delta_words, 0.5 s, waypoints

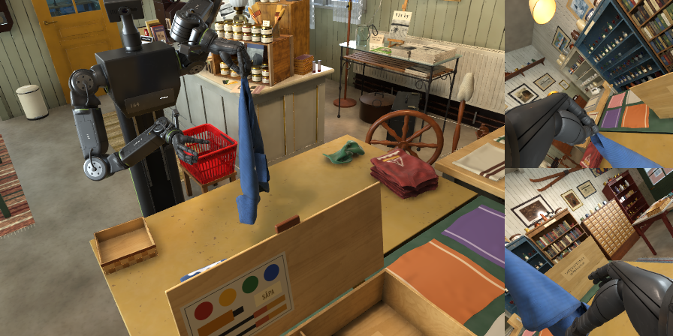R -215 577 1105, 95 15 -28, -28 0 -96, 79, tips 12 -7 104, 18 86 105, 3 85 105, -11 85 102, -23 85 87. L -49 316 1025, 38 92 -9, -89 39 23, 0, tips 10 -40 103, 18 -38 104, 3 -43 106, -11 -38 102, -23 -40 92. Base. Camera 888, -4 52 86, 100 8 0

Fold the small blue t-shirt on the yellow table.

R right 16 up 2 away 3 open 1t500496499i500504499m500504500r500505500l500503498 L right 0t509466475i497518488m502513493r500499500 B500500500
